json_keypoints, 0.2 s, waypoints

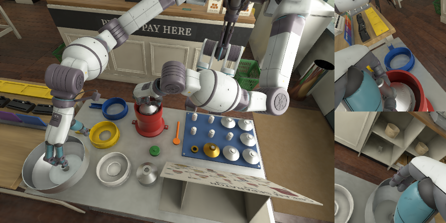R 875 -382 157, 0 0 -100, 100 3 0, 107, tips 21 -6 153, 30 121 154, 6 121 155. L 578 -226 159, -15 -2 -99, -17 99 1, 12, tips 24 -35 133, 26 -80 136, 9 -54 83. Camera 1017 26 712, -60 -22 -77, -37 93 3
{"right": {"points": [874.6, -381.7, 277.1, 811.4, -383.9, 157.1, 937.9, -379.9, 157.1], "thumb": [20.8, -5.8, 153.1], "index": [30.3, 121.2, 154.4], "middle": [5.8, 121.2, 154.6]}, "left": {"points": [596.3, -224.1, 277.9, 575.5, -210.7, 159.4, 580.8, -242.1, 159.2], "thumb": [24.0, -34.8, 133.3], "index": [25.9, -79.6, 135.8], "middle": [8.7, -54.5, 83.1]}}

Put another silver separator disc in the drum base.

{"right": {"points": [874.6, -381.6, 277.1, 811.4, -383.8, 157.1, 937.8, -379.9, 157.2], "thumb": [20.9, -5.7, 153.1], "index": [30.2, 121.2, 154.4], "middle": [5.9, 121.4, 154.6]}, "left": {"points": [596.3, -224.1, 279.9, 575.5, -210.4, 161.4, 580.8, -242.4, 161.2], "thumb": [24.0, -33.8, 133.3], "middle": [8.7, -54.5, 83.2]}}
